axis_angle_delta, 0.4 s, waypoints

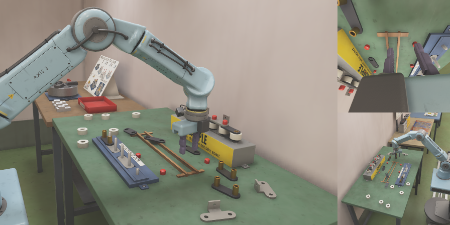R 654 -93 99, 0 1 -100, -98 -19 -1, 41. Base. Camera 133 -800 454, 50 82 -28, 86 -50 5

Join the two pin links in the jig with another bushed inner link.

position: 4.8 -11.3 -2.0; rotation: 0.07 -0.07 0.99 3.6
base: 0.0 0.0 0.0
